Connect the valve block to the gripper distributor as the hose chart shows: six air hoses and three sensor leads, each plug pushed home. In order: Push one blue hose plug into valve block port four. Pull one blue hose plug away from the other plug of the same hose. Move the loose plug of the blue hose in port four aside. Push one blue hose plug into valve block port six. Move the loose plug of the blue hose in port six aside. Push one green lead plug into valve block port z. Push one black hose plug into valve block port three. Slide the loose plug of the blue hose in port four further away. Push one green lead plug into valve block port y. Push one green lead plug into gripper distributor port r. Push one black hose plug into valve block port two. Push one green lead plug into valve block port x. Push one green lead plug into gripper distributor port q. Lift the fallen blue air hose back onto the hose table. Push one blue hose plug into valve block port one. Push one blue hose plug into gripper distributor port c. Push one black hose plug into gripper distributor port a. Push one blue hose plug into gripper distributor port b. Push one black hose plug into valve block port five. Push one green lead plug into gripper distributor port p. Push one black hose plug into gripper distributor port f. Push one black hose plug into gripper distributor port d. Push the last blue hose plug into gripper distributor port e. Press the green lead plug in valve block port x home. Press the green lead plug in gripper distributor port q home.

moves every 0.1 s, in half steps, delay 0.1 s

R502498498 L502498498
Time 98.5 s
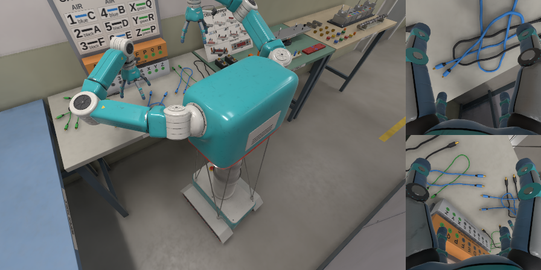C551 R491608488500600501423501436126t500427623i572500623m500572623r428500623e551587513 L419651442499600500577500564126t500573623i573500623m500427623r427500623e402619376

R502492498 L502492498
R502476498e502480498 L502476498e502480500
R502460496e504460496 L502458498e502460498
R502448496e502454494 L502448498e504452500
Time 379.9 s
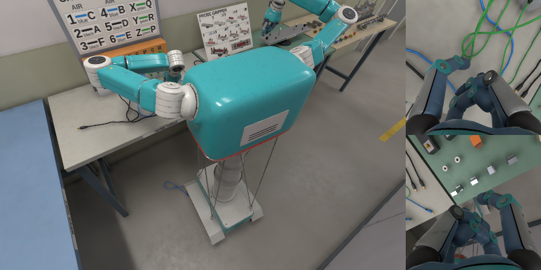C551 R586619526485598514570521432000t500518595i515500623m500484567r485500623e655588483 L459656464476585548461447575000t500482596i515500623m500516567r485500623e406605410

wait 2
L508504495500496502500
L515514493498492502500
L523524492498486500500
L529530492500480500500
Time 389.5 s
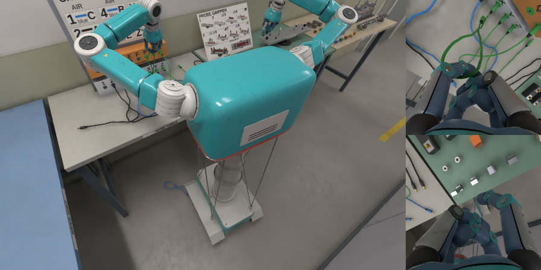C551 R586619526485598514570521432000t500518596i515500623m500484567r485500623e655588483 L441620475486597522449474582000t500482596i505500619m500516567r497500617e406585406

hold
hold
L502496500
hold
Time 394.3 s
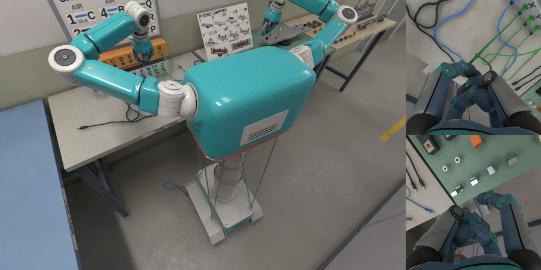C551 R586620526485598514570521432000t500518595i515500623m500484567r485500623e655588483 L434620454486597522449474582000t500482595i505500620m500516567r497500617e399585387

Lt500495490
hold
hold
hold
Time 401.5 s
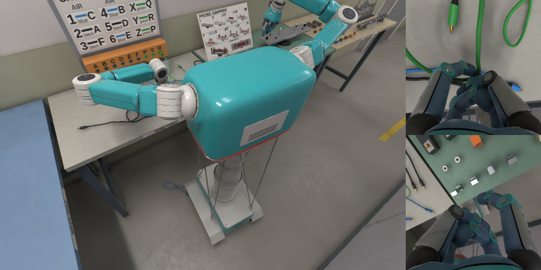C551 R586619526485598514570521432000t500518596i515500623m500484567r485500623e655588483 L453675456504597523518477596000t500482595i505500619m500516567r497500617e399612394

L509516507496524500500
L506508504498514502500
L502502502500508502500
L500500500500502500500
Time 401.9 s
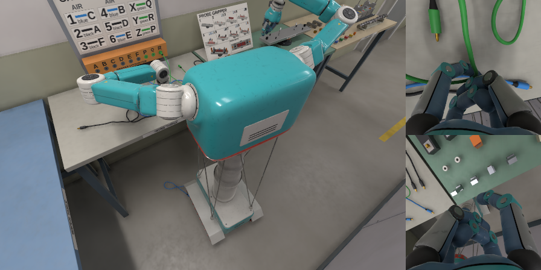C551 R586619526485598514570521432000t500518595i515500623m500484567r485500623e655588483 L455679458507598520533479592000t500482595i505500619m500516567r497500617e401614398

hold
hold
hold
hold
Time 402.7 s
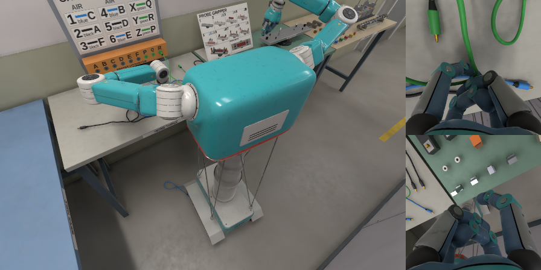C551 R586619526485598514570521432000t500518595i515500623m500484567r485500623e655588483 L455679458507598520533479592000t500482595i506500620m500516567r496500617e401614398

Li510500503
Li509500502r490500503
hold
hold
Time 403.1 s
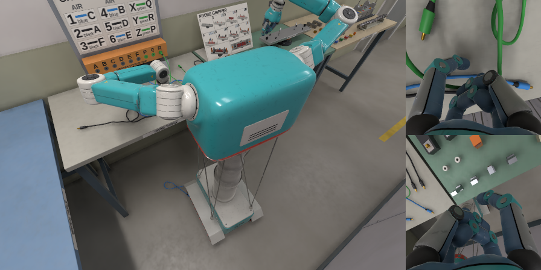C551 R586619526485598514570521432000t500518595i515500623m500484567r485500623e655588483 L455679458507598520533479592000t500482595i517500623m500516567r483500623e401614398

hold
Li501500500
hold
hold
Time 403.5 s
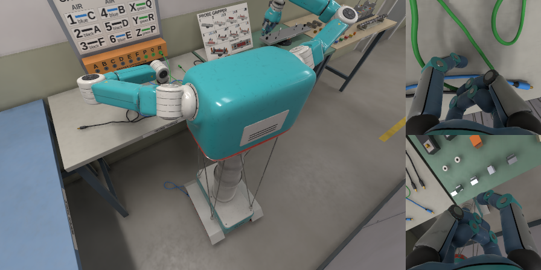C551 R586619526485598514570521432000t500518596i515500623m500484567r485500623e655588483 L455679458507598520533479592000t500482595i519500623m500516567r480500623e401614398

hold
L502488498498496500500
L500478496498490500500
L499464492496482502500
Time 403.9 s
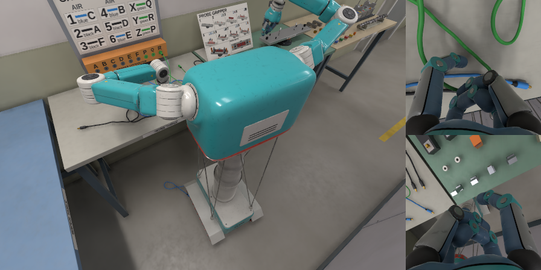C551 R586619526485598514570521432000t500518595i515500623m500484567r485500623e655588483 L455677458507598519531480593000t500482595i520500623m500516567r480500623e401614398

L495456488496472502500
L491454489498464500500
L487458489500458500500
L485462491500454500500
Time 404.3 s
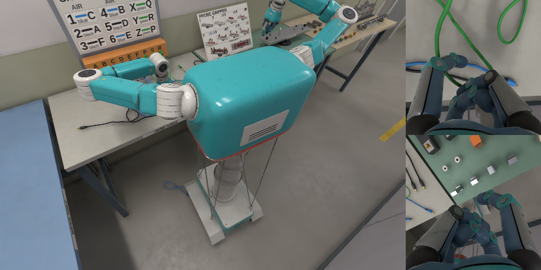C551 R586619526485598514570521432000t500518595i515500623m500484567r485500623e655588483 L453669456502598519509481598000t500482595i520500623m500516567r480500623e400610397

L485464493502454500500e498476494
L485468493502456502500
L485470493502460502500
L490476495502470500500
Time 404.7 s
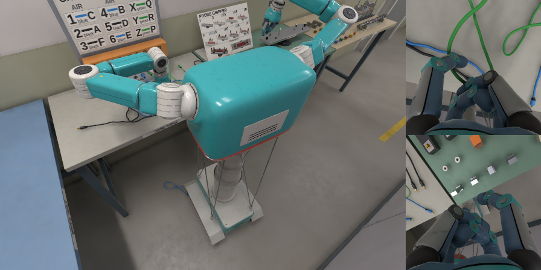C551 R586619526485598514570521432000t500518595i515500623m500484567r485500623e655588483 L449661454494598520473479594000t500482595i520500623m500516567r480500623e399604396

L496488496500484500500
hold
hold
Li493500500r507500500
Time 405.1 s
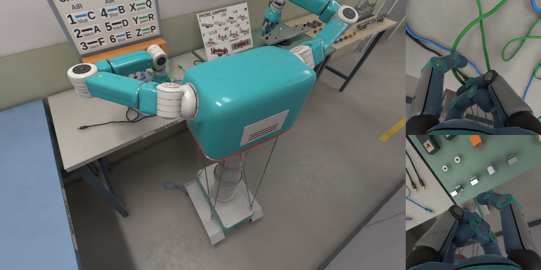C551 R586619526485598514570521432000t500518595i515500623m500484567r485500623e655588483 L448660454493598519466479592000t500482595i520500623m500516567r480500623e399604395

hold
Li493500500r507500500
Li493500500r507500500
Li493500500r507500500
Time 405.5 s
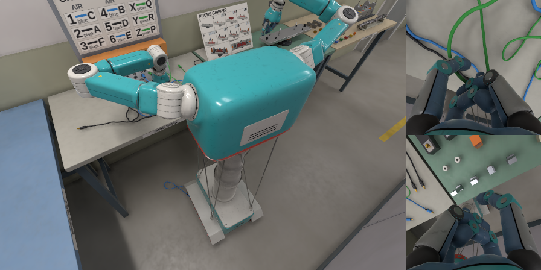C551 R586619526485598514570521432000t500518596i515500623m500484567r485500623e655588483 L448660454493598519466480592000t500482595i512500624m500516567r488500624e399604395

Lr506500499
hold
hold
hold
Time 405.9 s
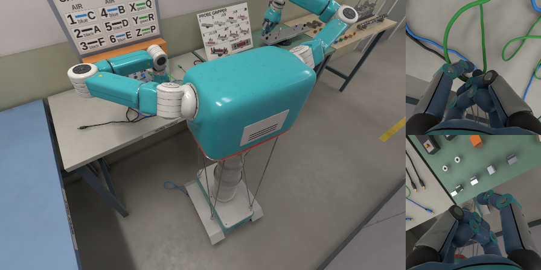C551 R586619526485598514570521432000t500518595i515500623m500484567r485500623e655588483 L449660454493598519466480592000t500482595i507500623m500516567r493500623e399604395

L500494500500510500500
L502490502500522500500
L504486506502536500500
L505484508502548500500
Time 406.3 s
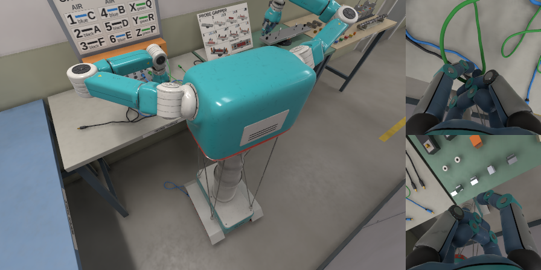C551 R586619526485598514570521432000t500518595i515500623m500484567r485500623e655588483 L449659455496598520481479596000t500482595i507500623m500516567r493500623e399603395

L505482508500552500500
L505482508500554500500
L507482508500554500500
L507482508502554500500
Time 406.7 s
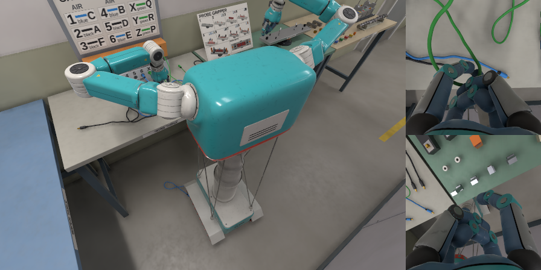C551 R586619526485598514570521432000t500518595i515500623m500484567r485500623e655588483 L450655457504598520521480596000t500482595i507500623m500516567r493500623e399602394

L505482508502556500500
L505484508500556500500
L505486508498554500500
L505488508498554500500
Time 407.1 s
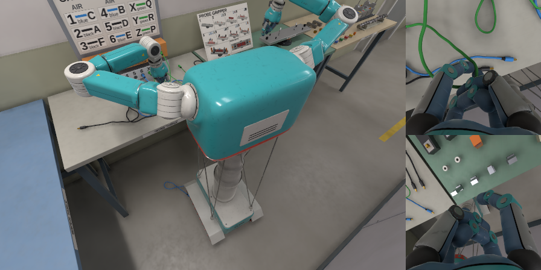C551 R586619526485598514570521432000t500518595i515500623m500484567r485500623e655588483 L451653458511598517554479582000t500482595i507500623m500516567r493500623e399601394

L505488508500556500500e505496514
L505488508500556502500e503494512
L504486506500554502500
L505486508500554502500
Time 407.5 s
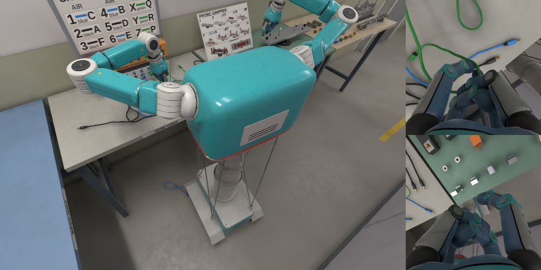C551 R586619526485598514570521432000t500518596i515500623m500484567r485500623e655588483 L452650460517598510585481549000t500482595i507500623m500516567r493500623e400601398

L505488508500554502500
L505488508500554502500
L505488508500554502500
L506488506500552502500
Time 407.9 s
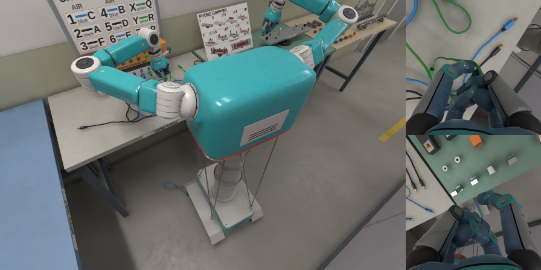C551 R586619526485598514570521432000t500518595i515500623m500484567r485500623e655588483 L453648462518598502598482511000t500482595i507500623m500516567r493500623e402601403

L504490504500542500500
L504492504500532500500
hold
L500496500500504500500
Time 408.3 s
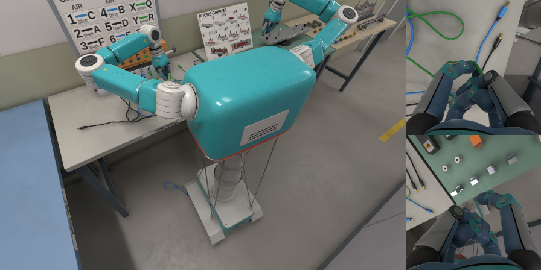C551 R586619526485598514570521432000t500518595i515500623m500484567r485500623e655588483 L454647463517598498598483487000t500482595i507500623m500516567r493500623e404601405

hold
hold
L504500498500510502500
L506500498500524502500
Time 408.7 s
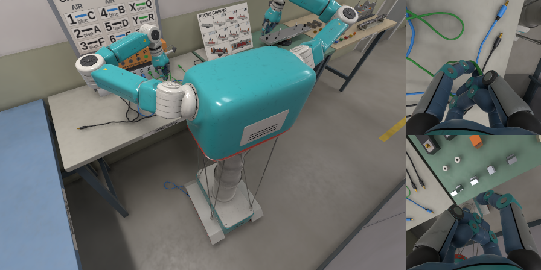C551 R586619526485598514570521432000t500518595i515500623m500484567r485500623e655588483 L454647463517598498597483486000t500482595i507500623m500516567r493500623e404601406

L508502499502536502500
L508502499502546502500
L510502497500552502500
L510502497500554502500
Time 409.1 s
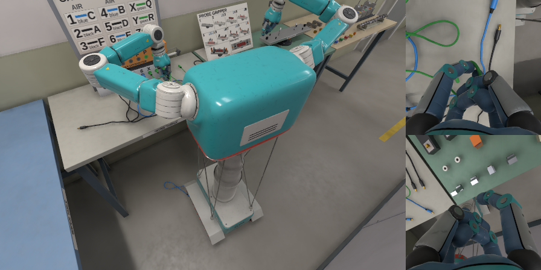C551 R586619526485598514570521432000t500518595i515500623m500484567r485500623e655588483 L456648463514599493587484453000t500482595i507500623m500516567r493500623e406602410

L510504499502554502500
L510504499502554502500
L510504497502554502500
L510504497502556502500
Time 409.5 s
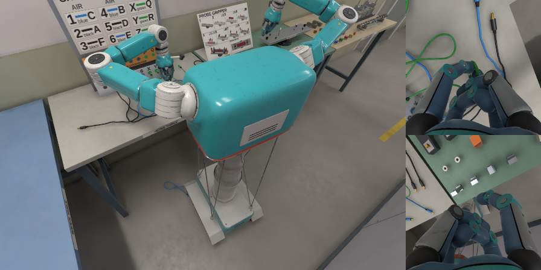C551 R586619526485598514570521432000t500518596i515500623m500484567r485500623e655588483 L458649463509599489561486422000t500482595i507500623m500516567r493500623e408604413

L510506495502554502500e509500513
L510506495502554502500e507498510
L510506495502554500500
L510508495502554500500
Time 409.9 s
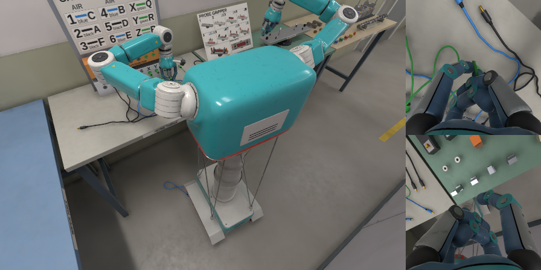C551 R586619526485598514570521432000t500518595i515500623m500484567r485500623e655588483 L459651462503599488529488405000t500482595i507500623m500516567r493500623e409604415

L510510495504554500500
L510506495504554500500
L510506495504554500500
L508506495504550500500
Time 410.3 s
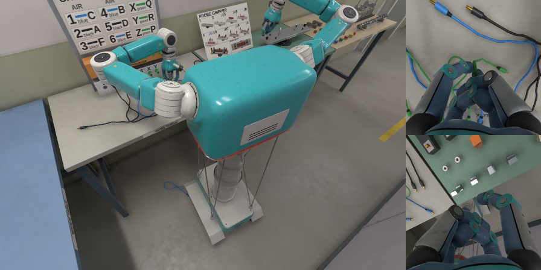C551 R586619526485598514570521432000t500518595i515500623m500484567r485500623e655587483 L461653461499600490488490401000t500482595i507500623m500516567r493500623e411605417

L506504496502540500500
L504502498500530500500
L504500498500516500500
hold
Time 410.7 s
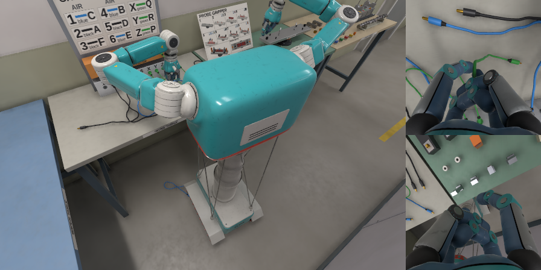C551 R586619526485598514570521432000t500518595i515500623m500484567r485500623e655587483 L462654461496600492462491408000t500482595i507500623m500516567r493500623e411606417

hold
hold
hold
L504504500
L506512502502500500500
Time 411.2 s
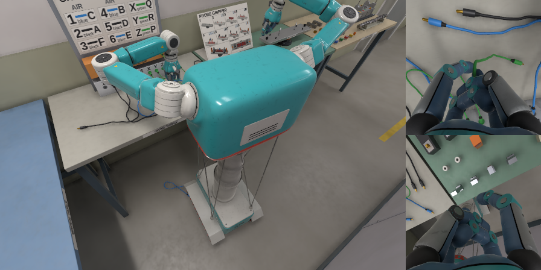C551 R586619526485598514570521432000t500518595i515500623m500484567r485500623e655587483 L462655461496600492461491408000t500482595i507500623m500516567r493500623e411606418

L510520503
L514526503502500498500
L514530503504500498500
L514528503
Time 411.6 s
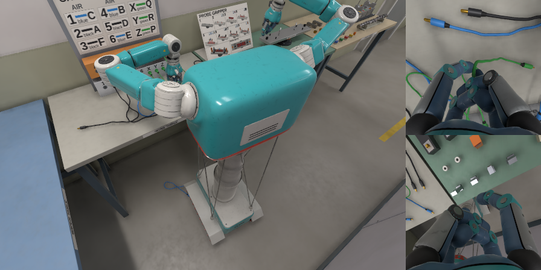C551 R586619526485598514570521432000t500518595i515500623m500484567r485500623e655587483 L465660462497600493461493408000t500482595i507500623m500516567r493500623e412609418

L510516501
hold
hold
hold
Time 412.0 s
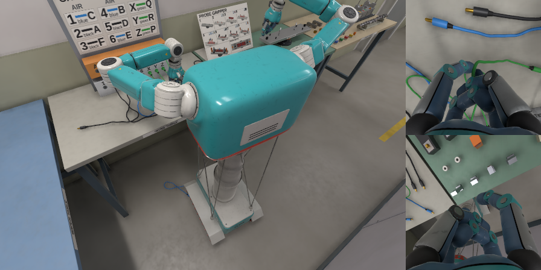C551 R586619526485598514570521432000t500518595i515500623m500484567r485500623e655587483 L466663463497600494461494408000t500482595i507500623m500516567r494500623e413611419

L502504500
L504508500502500498500
L504506500
hold
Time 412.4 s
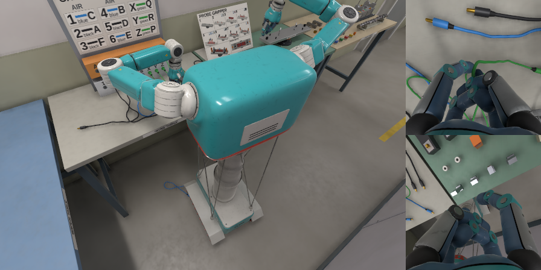C551 R586619526485598514570521432000t500518595i515500623m500484567r485500623e655587483 L467665463498600495461495408000t500482595i507500623m500516567r493500623e413612419

hold
hold
Li507500500r493500500
hold
Li507500500r493500500
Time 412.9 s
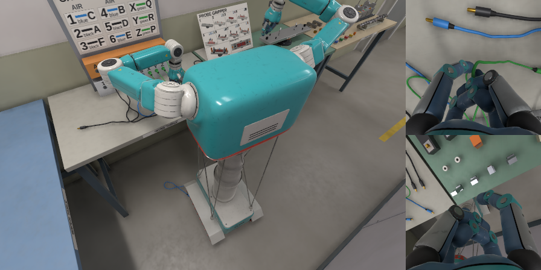C551 R586619526485598514570521432000t500518595i515500623m500484567r485500623e655587483 L467665463498600495461495408000t500482595i508500623m500516567r493500623e413612419

Li507500500r493500500
Li507500500r493500500
Li507500499r492500500
Li509500500r491500501
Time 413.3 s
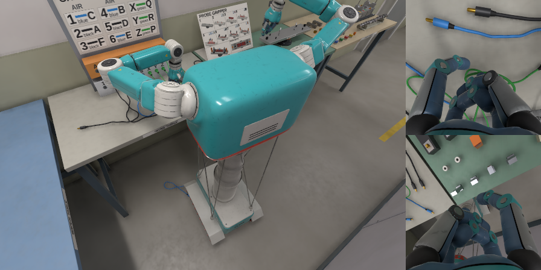C551 R586619526485598514570521432000t500518595i515500623m500484567r485500623e655587483 L467665463498600495461495408000t500482595i516500623m500516567r484500622e413612419

Li510500501r490500501
Li511500501r489500501
Li511500501r489500501
Li511500500r489500500
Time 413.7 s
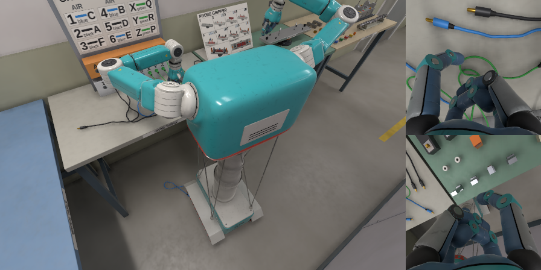C551 R586619526485598514570521432000t500518595i515500623m500484567r485500623e655587483 L467665463498600495461495408000t500482595i527500623m500516567r473500623e413612419

Li511500500r489500500
Li511500499r489500499
Li492500501r509500501
Li493500502r508500502
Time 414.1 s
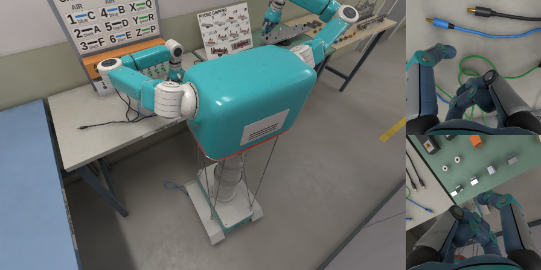C551 R586619526485598514570521432000t500518595i515500623m500484567r485500623e655587483 L467665463498600495461495408000t500482595i541500623m500516567r460500624e413612419

Li492500502
Li490500500r510500500
Li489500499r511500499
Li489500499r512500499
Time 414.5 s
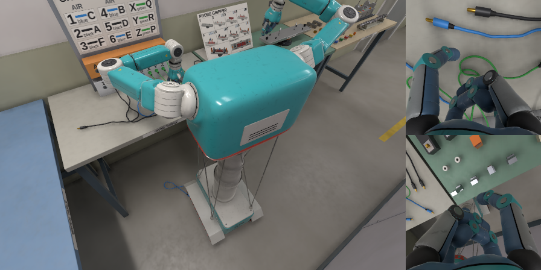C551 R586619526485598514570521432000t500518595i515500623m500484567r485500623e655587483 L467665463498600495461495408000t500482595i529500625m500516567r472500625e413612419

Li489500498r511500498
Li491500498
Li494500499
hold
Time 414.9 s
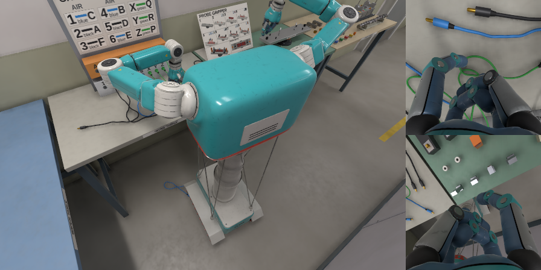C551 R586619526485598514570521432000t500518595i515500623m500484567r485500623e655587483 L467665463498600495461495408000t500482595i517500623m500516567r483500624e413612419

hold
L482496499496496502500r501500500
L458494503490490505500
L429492510483482507500
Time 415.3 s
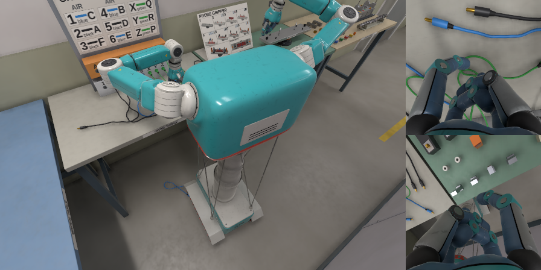C551 R586619526485598514570521432000t500518595i515500623m500484567r485500623e655587483 L464665463497600493463493407000t500482595i515500623m500516567r485500623e412611418

L405494511475478508500
L391500513471474508500
L387506513471472508500e500476504
L392516510472474506500e505484508
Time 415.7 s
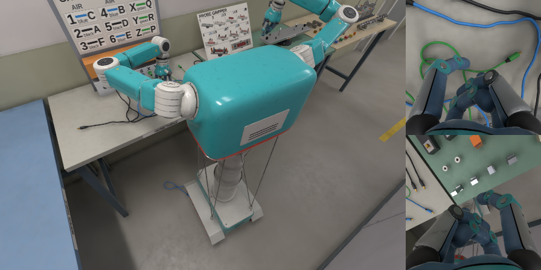C551 R586619526485598514570521432000t500518595i515500623m500484567r485500623e655587483 L442665465495596473481472406000t500482595i515500623m500516567r485500623e411608417

L406526507476478506500
L440544497484488503500
L473554490494494502500
L491546489
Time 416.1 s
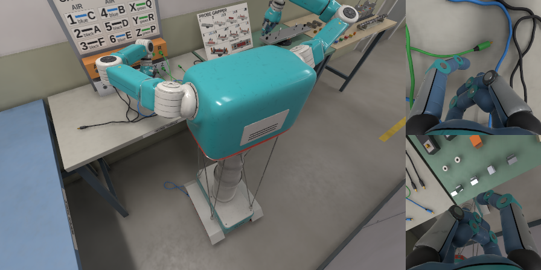C551 R586619526485598514570521432000t500518595i515500623m500484567r485500623e655587483 L426671466498591458494458409000t500482595i515500623m500516567r485500623e412610419

L499528492
L502512496
L502502498
hold
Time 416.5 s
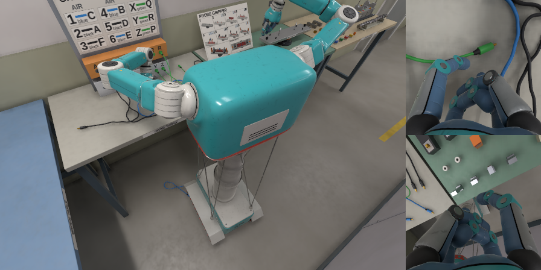C551 R586619526485598514570521432000t500518595i515500623m500484567r485500623e655587483 L425678464497591458495458409000t500482595i515500623m500516567r485500623e412614418

L500496498500500500500
L500498498500502500500
L504500494500508500500
L507504487500516500500
